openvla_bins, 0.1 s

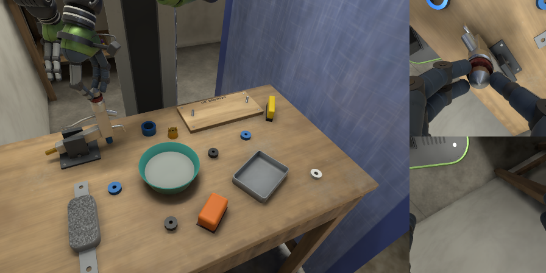R -451 -222 840, -6 83 56, 4 56 -82, 126, tips 0 -75 146, 12 74 147, -12 74 147. L -262 -113 622, -5 70 71, -30 67 -68, 18, tips 0 20 146, 12 -15 147, -12 -15 146. Camera 563, 6 -71 -70

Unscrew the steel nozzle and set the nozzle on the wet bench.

128 128 128 128 128 128 255 128 128 128 128 128 128 128 128 128 128 128 128 128 129 129 19 128 123 126 128 132 126 128 132 127
